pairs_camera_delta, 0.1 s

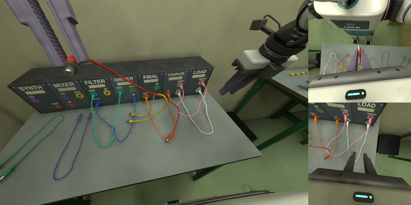R 292 -46 407, -4 47 88, 99 -10 10, 30. L -107 -60 131, 19 87 45, -93 31 -21, 13. Base. Head -8 45. Camera 472, 0 -71 -71

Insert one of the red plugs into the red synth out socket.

R: position x=-1 y=+0 z=+0 rotation rx=+0.0 ry=+0.1 rz=+0.0 | L: position x=-50 y=-3 z=-23 rotation rx=-3.0 ry=-10.9 rz=-12.4 grip=-13 | base forward=+0 left=+0 turn_left=+0.0
